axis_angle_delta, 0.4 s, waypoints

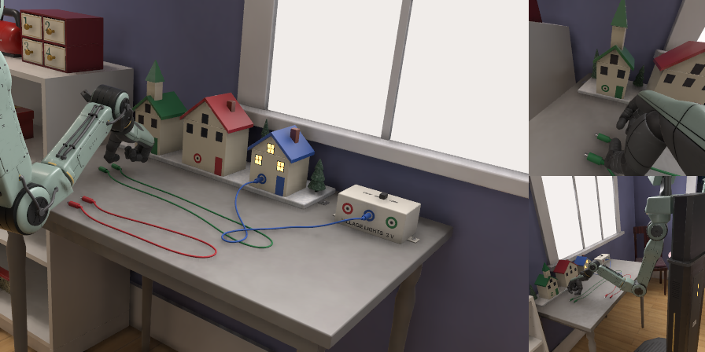R 535 360 812, -9 43 -90, 98 20 0, 10, tips 23 35 129, 23 77 131, 8 53 89, -14 49 79. Base. Camera -141 -1081 1347, 59 73 -33, 79 -60 9

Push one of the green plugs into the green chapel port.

position: 0.0 1.9 -1.5; rotation: 0.79 -0.26 -0.55 0.1; gripper: 1.0; index: 0.0 0.0 0.0; middle: 0.0 0.0 0.0; ring: 0.0 0.0 -0.1
base: 0.0 0.0 0.0
